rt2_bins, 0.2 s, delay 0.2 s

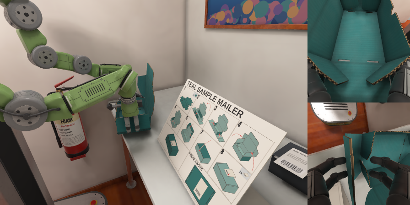R 439 -10 71, 4 33 -94, 9 94 33, 51, tips 18 -34 132, 18 33 131, -18 32 132, -18 -34 132. L 472 260 19, -6 -68 -73, -100 9 1, 126, tips 18 89 138, 18 -93 134, -18 -87 139, -18 85 140. Base. Camera 375 -710 490, 22 88 -42, 96 -27 -7

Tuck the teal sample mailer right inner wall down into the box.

0 129 142 135 134 126 128 156 128 129 128 128 128 128 128 128 128 128 128 128 128 128 128 128 128 128 0 128 128 128 128 128 128 128 128 128 128 128 128 128 128 128
